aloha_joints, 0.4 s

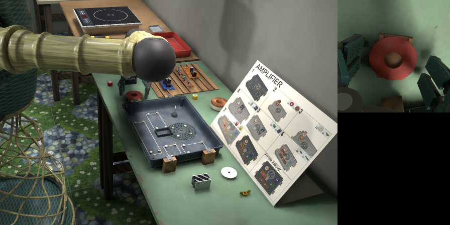R joints 98 29 70 121 88 73 -159, 562 18 29, -1 0 -100, 94 -33 -1, 90. Torso joints 602. Base. Camera 365 -1292 822, 22 80 -55, 98 -21 8
[1.711, 0.502, 1.226, 2.116, 1.539, 1.267, -2.780, 0.80, 0.602, 0.000, 0.000, 0.000]

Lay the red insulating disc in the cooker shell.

[1.710, 0.501, 1.225, 2.114, 1.540, 1.267, -2.771, 0.58, 0.602, 0.000, 0.000, 0.000]
